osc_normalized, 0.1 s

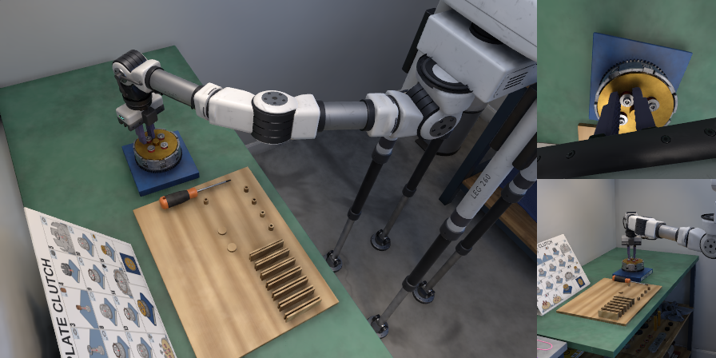R 785 -413 105, 0 0 -100, -93 -36 0, 19. Base. Camera 932 410 933, -35 -52 -78, -87 49 7

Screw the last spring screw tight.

[-0.004, -0.002, 0.000, -0.003, -0.001, -0.204, 0.48, 0.000, 0.000, 0.000]
